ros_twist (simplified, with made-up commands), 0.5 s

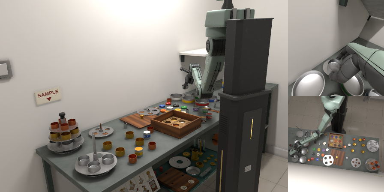R 764 -277 116, 34 18 -92, 65 -75 10, 32, tips 20 22 149, 20 93 150, 8 54 76, -14 51 67. Camera -949 967 657, 86 -42 -28, -44 -89 -4

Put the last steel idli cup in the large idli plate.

twist: {linear: {x: -0.090, y: 0.284, z: 0.052}, angular: {x: 0.04, y: 0.04, z: 0.48}}
gripper: {position: 0.017}
thumb: {thumb_x: 0.000, thumb_y: 0.000, thumb_z: 0.000}
index: {index_x: 0.000, index_y: 0.000, index_z: 0.000}
middle: {middle_x: 0.000, middle_y: 0.000, middle_z: 0.000}
ring: {ring_x: 0.000, ring_y: 0.000, ring_z: 0.000}
